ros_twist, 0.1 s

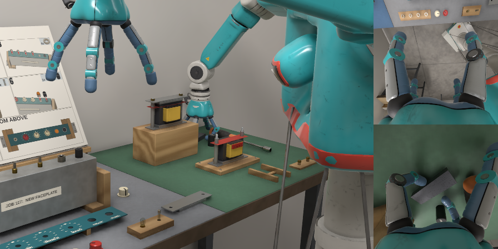R 293 -673 855, -1 -1 -100, -96 29 1, 43, tips 0 -31 113, 96 0 108, 0 26 111, -96 0 109. L 436 175 1190, 0 0 -100, 0 -100 0, 126, tips 0 73 123, 73 0 123, 0 -73 123, -73 0 123. Base. Camera 288 948 1324, 3 -97 -25, -100 -4 3

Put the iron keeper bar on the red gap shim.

right_twist: {linear: {x: 0.000, y: 0.000, z: 0.000}, angular: {x: 0.00, y: 0.00, z: 0.00}}
right_gripper: {position: 0.040}
right_thumb: {thumb_x: 0.000, thumb_y: 0.000, thumb_z: 0.000}
right_index: {index_x: 0.000, index_y: 0.000, index_z: 0.000}
right_middle: {middle_x: 0.000, middle_y: -0.017, middle_z: 0.000}
right_ring: {ring_x: 0.000, ring_y: 0.000, ring_z: 0.000}
left_twist: {linear: {x: 0.000, y: 0.000, z: 0.000}, angular: {x: 0.00, y: 0.00, z: 0.00}}
left_gripper: {position: 0.126}
left_thumb: {thumb_x: 0.000, thumb_y: 0.000, thumb_z: 0.000}
left_index: {index_x: 0.000, index_y: 0.000, index_z: 0.000}
left_middle: {middle_x: 0.000, middle_y: 0.000, middle_z: 0.000}
left_ring: {ring_x: 0.000, ring_y: 0.000, ring_z: 0.000}
cmd_vel: {linear: {x: 0.000, y: 0.000}, angular: {z: 0.00}}
